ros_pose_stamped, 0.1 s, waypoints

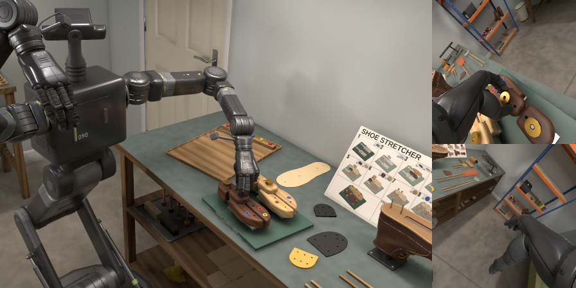R 422 -305 578, 0 0 -100, 100 0 0, 96, tips 15 -12 123, 21 106 124, 4 106 125, -13 107 122, -28 104 102. L 455 325 112, 0 -1 -100, -81 59 0, 35, tips 15 -22 124, 24 -71 125, 6 -73 125, -10 -41 60, -22 -40 54. Base. Camera 1285 -775 1022, -58 67 -47, 73 68 6
right_pose: {position: {x: 0.4219, y: -0.3054, z: 0.5784}, orientation: {x: 0.707, y: 0.707, z: -0.001, w: 0.000}}
right_gripper: {position: 0.0960}
right_thumb: {thumb_x: 0.0150, thumb_y: -0.0120, thumb_z: 0.1231}
right_index: {index_x: 0.0211, index_y: 0.1057, index_z: 0.1242}
right_middle: {middle_x: 0.0040, middle_y: 0.1063, middle_z: 0.1253}
right_ring: {ring_x: -0.0125, ring_y: 0.1067, ring_z: 0.1216}
right_little: {little_x: -0.0281, little_y: 0.1044, little_z: 0.1022}
left_pose: {position: {x: 0.4550, y: 0.3250, z: 0.1120}, orientation: {x: 0.455, y: -0.890, z: 0.005, w: 0.005}}
left_gripper: {position: 0.0345}
left_thumb: {thumb_x: 0.0150, thumb_y: -0.0225, thumb_z: 0.1243}
left_index: {index_x: 0.0240, index_y: -0.0713, index_z: 0.1249}
left_middle: {middle_x: 0.0058, middle_y: -0.0727, middle_z: 0.1251}
left_ring: {ring_x: -0.0101, ring_y: -0.0410, ring_z: 0.0596}
left_little: {little_x: -0.0217, little_y: -0.0396, little_z: 0.0538}
base: {forward: 0.0000, left: 0.0000, turn_left: 0.000}

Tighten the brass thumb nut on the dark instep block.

right_pose: {position: {x: 0.4224, y: -0.3057, z: 0.5781}, orientation: {x: 0.707, y: 0.707, z: 0.000, w: -0.001}}
left_pose: {position: {x: 0.4611, y: 0.3228, z: 0.1135}, orientation: {x: 0.455, y: -0.890, z: 0.005, w: 0.004}}
left_gripper: {position: 0.0353}
left_thumb: {thumb_x: 0.0151, thumb_y: -0.0220, thumb_z: 0.1243}
left_index: {index_x: 0.0239, index_y: -0.0715, index_z: 0.1248}
left_middle: {middle_x: 0.0058, middle_y: -0.0716, middle_z: 0.1251}
left_ring: {ring_x: -0.0101, ring_y: -0.0389, ring_z: 0.0636}
left_little: {little_x: -0.0215, little_y: -0.0400, little_z: 0.0579}
